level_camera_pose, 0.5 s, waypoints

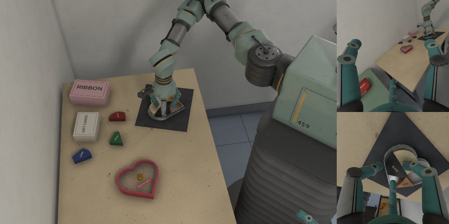R -29 1092 918, 0 100 0, 4 0 100, 51, tips 0 -34 147, 29 16 146, -29 16 146. L 260 854 303, -84 7 54, 53 -12 84, 142, tips 0 82 147, 71 -41 147, -71 -41 147. Base. Camera 1139, -1 77 63, 100 1 0
R493773479500600500504500600051t500500500i500500500m500500500 L565713326416507554553488584142t500500500i500500500m500500500 B500500500

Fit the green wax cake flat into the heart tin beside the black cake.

R453770451500600500504500600056t500498500i503502500m497502500 L565714326416507554553488584142
